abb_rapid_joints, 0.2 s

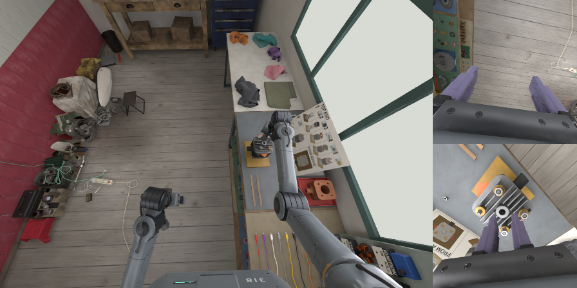R joints 26 3 5 71 -1 -97 30, 576 -301 255, 0 0 -100, 58 81 0, 26. L joints -29 7 -11 135 2 -105 12, 251 200 288, 0 0 -100, 0 100 0, 94. Torso joints 778. Base. Head -2 66. Camera 219 -2 1008, 40 -1 -92, -3 -100 0
T_ROB_R: MoveAbsJ [25.8,2.6,5.3,71.1,-0.6,-97.1,30.4], vmax, fine, tool0;
T_ROB_R: g_MoveTo 25.8;
T_ROB_L: MoveAbsJ [-29.0,6.8,-11.3,135.1,1.5,-105.4,11.8], vmax, fine, tool0;
T_ROB_L: g_MoveTo 94.0;
Set_torso [778.3];
Set_base [0.0,0.0,0.0];
Set_head [-1.5,66.3];

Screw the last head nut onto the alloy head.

T_ROB_R: MoveAbsJ [19.4,3.5,12.0,80.3,-4.8,-100.0,22.4], vmax, fine, tool0;
T_ROB_L: MoveAbsJ [-29.0,6.9,-11.4,135.2,1.5,-105.4,11.8], vmax, fine, tool0;
Set_base [0.2,0.1,0.0];
